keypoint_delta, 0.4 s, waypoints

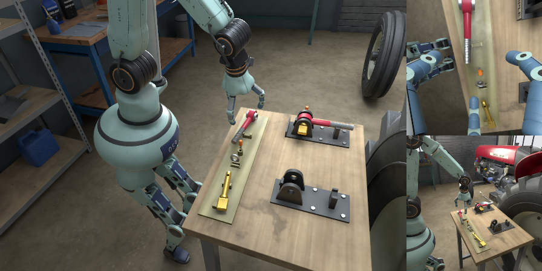R 78 505 717, 11 98 18, 49 11 -86, 105, tips 0 -61 147, 52 30 147, -52 30 147. Base. Camera 671, -6 65 76, 100 9 0

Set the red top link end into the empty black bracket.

R528554569602471528417518504t500500500i500500500m500500500 B500500500
